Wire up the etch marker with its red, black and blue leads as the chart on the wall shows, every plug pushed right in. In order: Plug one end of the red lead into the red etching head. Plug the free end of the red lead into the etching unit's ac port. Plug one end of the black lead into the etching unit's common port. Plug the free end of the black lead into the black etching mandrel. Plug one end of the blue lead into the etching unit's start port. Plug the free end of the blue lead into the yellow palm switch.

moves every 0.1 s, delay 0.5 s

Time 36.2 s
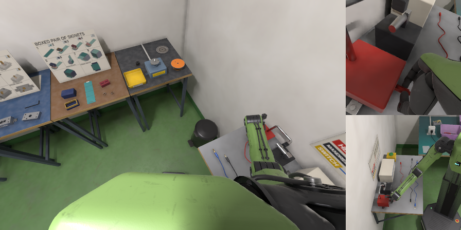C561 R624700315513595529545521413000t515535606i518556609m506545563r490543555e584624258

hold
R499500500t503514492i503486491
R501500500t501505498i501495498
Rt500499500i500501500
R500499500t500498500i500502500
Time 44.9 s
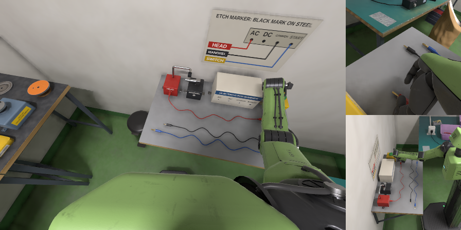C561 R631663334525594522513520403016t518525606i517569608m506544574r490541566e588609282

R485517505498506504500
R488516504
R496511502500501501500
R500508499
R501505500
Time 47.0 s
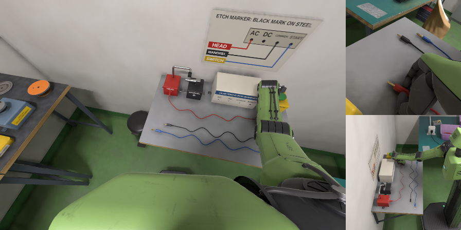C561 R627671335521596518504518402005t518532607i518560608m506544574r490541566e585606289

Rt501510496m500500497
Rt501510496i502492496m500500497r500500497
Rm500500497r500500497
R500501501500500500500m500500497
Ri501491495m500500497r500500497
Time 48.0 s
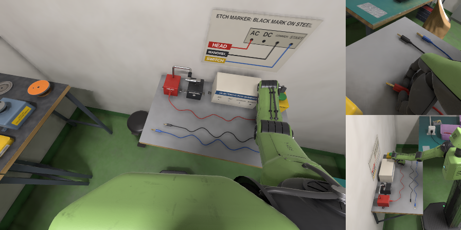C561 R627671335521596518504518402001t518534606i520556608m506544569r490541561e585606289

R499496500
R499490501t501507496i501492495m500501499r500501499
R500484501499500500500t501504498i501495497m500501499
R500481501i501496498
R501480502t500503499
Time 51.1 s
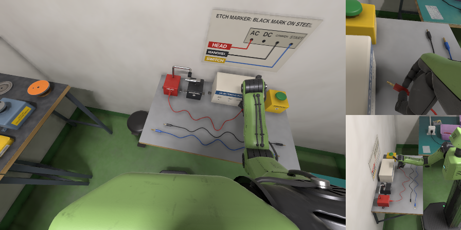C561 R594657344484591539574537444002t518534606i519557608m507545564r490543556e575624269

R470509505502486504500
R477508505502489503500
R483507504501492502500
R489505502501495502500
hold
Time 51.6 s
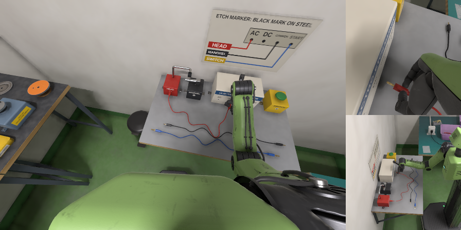C561 R577658347467588535584544468002t518534606i518557608m507545564r490543556e568627268

hold
R500500500
hold
R500500502501499500500
R500500505503498499500
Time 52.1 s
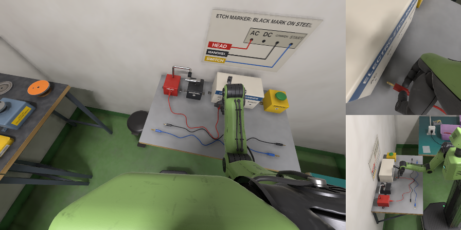C561 R566662348457585530586549486002t518534606i518557608m507545564r490543556e562629266

R501500508503498499500
R502500509
R502499509
R501500507500500500500
R501500507
R502500507
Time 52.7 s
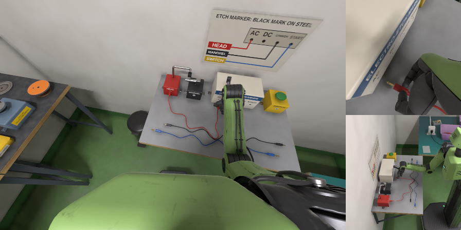C561 R566662350456584532586549489002t518534606i518557608m507545564r490543556e561629267

R502499506
hold
Ri501495497
Rt500504498i501494496m500500499
Rt500505498i501493496
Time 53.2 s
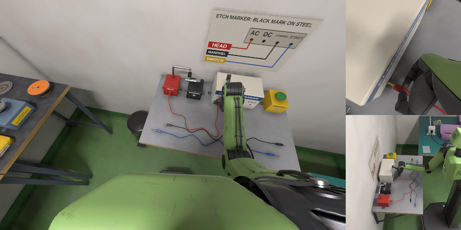C561 R566662354456584532587549490002t518534606i518557608m507545564r490543556e561628270

R500500502t500510495i502489493m499500500r500500501
R500500503t501516492i503484490m500500501
R500500505t502517490i504483488
R500500507t502518490i504482488m501500500r500500499
R500499508m500500499
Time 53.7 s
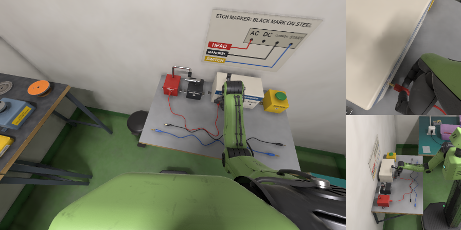C561 R567662355456584532587549490002t518534606i518557608m507545564r490543556e562627271

R500499508
R501498509t503518490
R501498510
R501499511
R501498511
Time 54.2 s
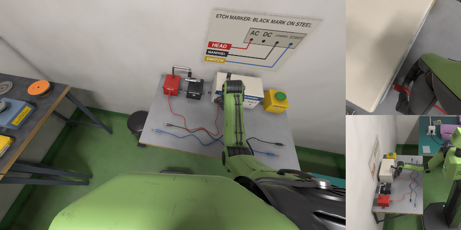C561 R567662357456584532586549490001t517535606i519556608m507545564r490543557e561626272

R501498510501500500500
hold
hold
R501498505
R500499501
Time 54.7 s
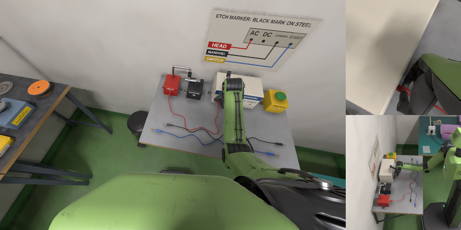C561 R567662359456584532586549489000t516535606i518556608m506545563r490543556e561625275

R499500498
R499500495
hold
R500500497
R500500497
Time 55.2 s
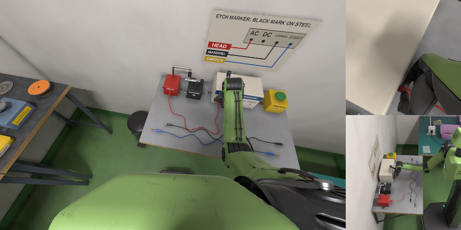C561 R567662360456584532586550489000t515535606i518557609m506545563r490543556e562625276

hold
Rt502514492i503486491
R500500498t501505498i501495498
R500500500t500499500i500501500
Rt500498500i500502500
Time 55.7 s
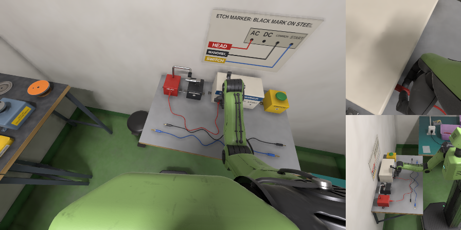C561 R567662358456584533586549490000t517535606i519556609m506545563r490543556e562626273

R500500499t500497500i499504500
R502497497500500499500t500496500i499504500
R503493494t500491499i499511499m500499505r500498504
R503489491500500498500t500493500i499509499m500498507r500497506
R503486488t500496500m500498508r500497507
R506489485499501498500m500500506r500499506
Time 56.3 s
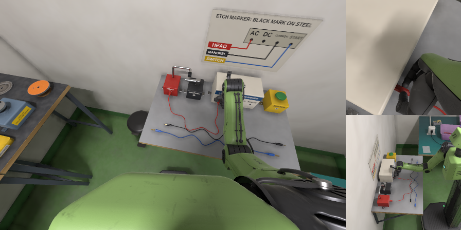C561 R567662358456584532586549490003t517533607i518558609m506545563r490543556e562626274

R509494483498503498500m500501504
R510499487498504498500m500501503r500501503
R508502492499504499500
R504503496499503500500
hold
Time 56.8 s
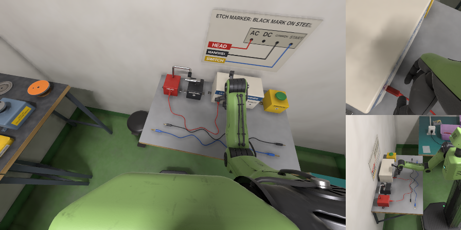C561 R570657353459585532588547489016t517525606i517569608m506543571r490539563e564627270

hold
hold
hold
R501500500
hold
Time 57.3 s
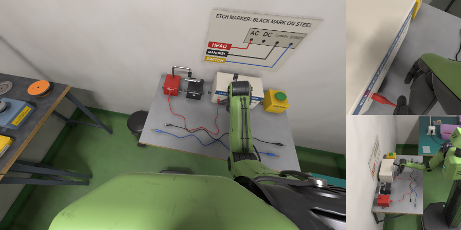C561 R573657349462587533588545483016t517525606i517569608m506544574r490540566e566627267

hold
R500499500
R500499500500500500500
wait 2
R500496500e500496499
R500488500e500488499
R500480500e500481500
R500475500e501478501
R500473500e501478501
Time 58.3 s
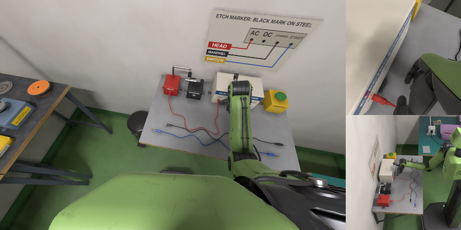C561 R574657349462587533588545483016t517525606i517569608m506544574r490540566e566627268

R500477500e500479500
R500479499e500479499
R500480499e500479499
R500480500e500479499
R500483500e500480499
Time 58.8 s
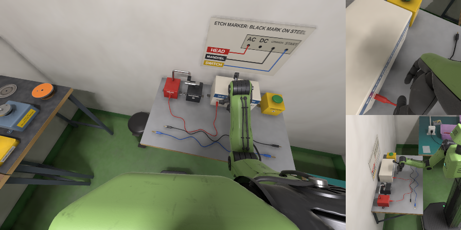C561 R574656349463587533588544483016t517525606i517569608m506544574r490540566e567628268

R500489500e499485498
R500497500
hold
hold
hold
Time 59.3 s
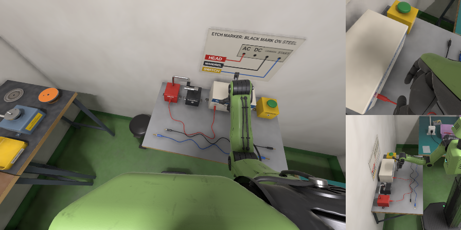C561 R574656349463587533588544483016t517525606i517569608m506544574r490540566e567628268

hold
R508503494499504499500
R518507488497509498500
R527511482496514497500
R531513479495517496500
R533515476495518496500
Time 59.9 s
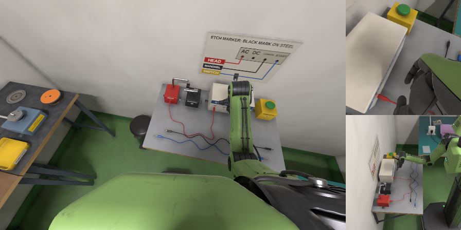C561 R574657349463587533588544483016t517525606i517569608m506544574r490540566e566627267

R532515476495517495500
R532514476495517495500
R532513476494518495500
R530514477495518495500
R530515476495517495500
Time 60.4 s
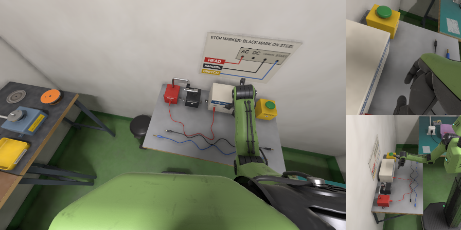C561 R584662342473590534585539464016t517525606i517569608m506544574r490540566e572627264

R529514476495517494500
R528513476495517494500
R528512476495517494500
R528511476494517494500
R527511476494518494500
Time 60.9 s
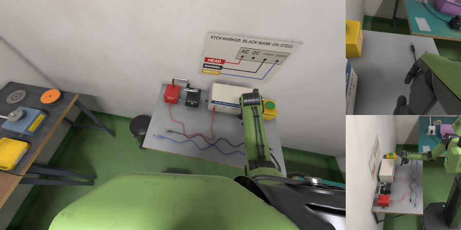C561 R602670330492595531571527435016t517525606i517569608m506544574r490540566e580626259

R526512477495518494500
R526512476495517493500
R526512476495516493500
R522510479496515494500
R518508482497513495500
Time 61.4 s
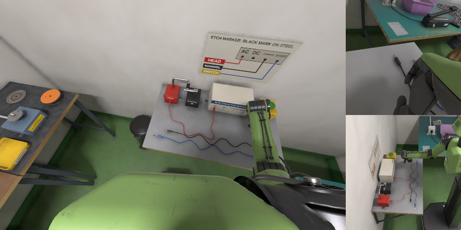C561 R618677317512597521548513413016t517525606i517569608m506544574r490540566e586623258

R513505486497509496500
R509503490498506498500
R505502494499504499500
hold
hold
